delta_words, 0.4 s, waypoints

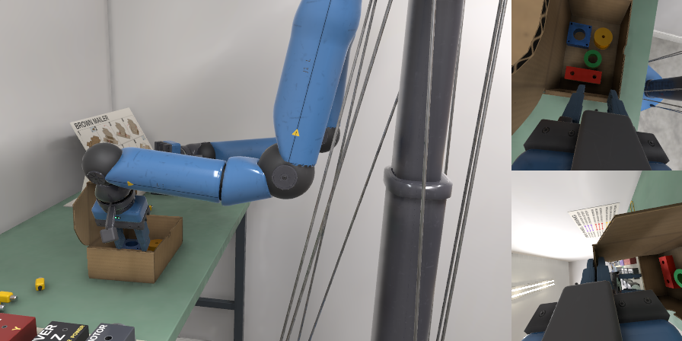R -288 268 1094, -71 -3 -70, -5 100 0, 7. L -248 389 912, 6 87 50, 99 1 -13, 44. Base. Camera 478, 1 24 97, 100 -3 0

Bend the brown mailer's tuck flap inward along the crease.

R left 4 down 10 tipaway 2 tipleft 16 close 1 L right 1 down 6 near 1 tipaway 0 open 1 B500500500
